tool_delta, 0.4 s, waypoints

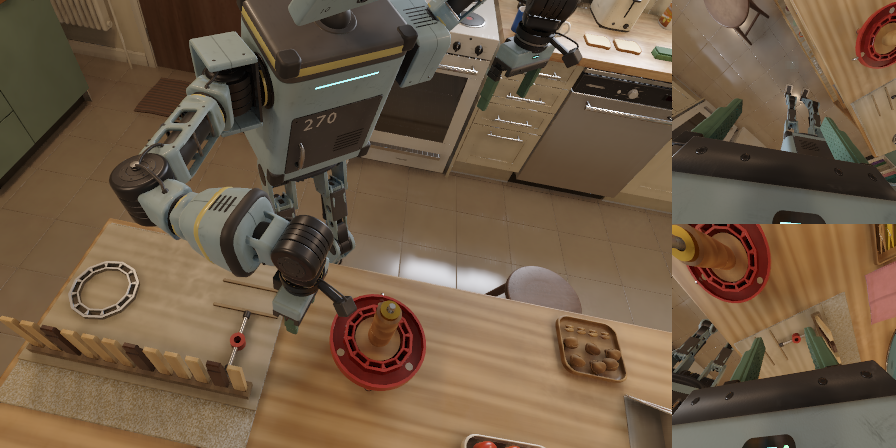R -2 679 318, 1 100 0, -40 1 -92, 56. L 409 492 750, 0 100 0, -87 0 -50, 110. Base. Camera 986, 7 79 61, 100 -9 0

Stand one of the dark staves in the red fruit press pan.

R386593575500500475501 L500500500500500500500 B500500500
